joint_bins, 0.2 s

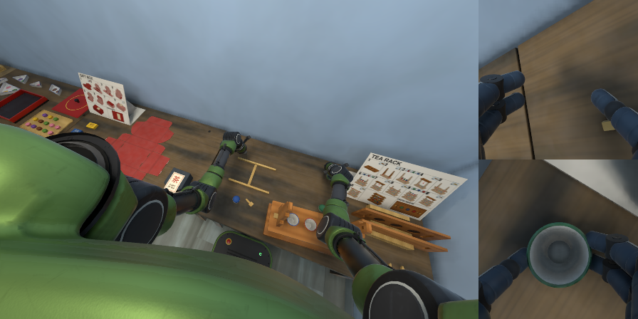R joints 13 23 51 27 -34 105, 685 -377 813, 24 -36 -90, -81 -58 2, 47, tips 0 -32 145, 12 33 147, -12 31 147. L joints 1 17 71 19 -72 47, 684 230 867, 62 26 -74, -30 -79 -54, 63, tips 0 41 145, 12 -40 147, -12 -40 147. Torso joints 730. Base. Camera 99 22 1720, 48 17 -86, 33 -94 0

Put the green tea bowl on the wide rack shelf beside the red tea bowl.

128 126 135 125 123 132 65 128 128 128 128 128 128 128 128 128 128 128 128 128 128 128 128 128 128 128 128 128 128 128 128 128 128 128 128 128
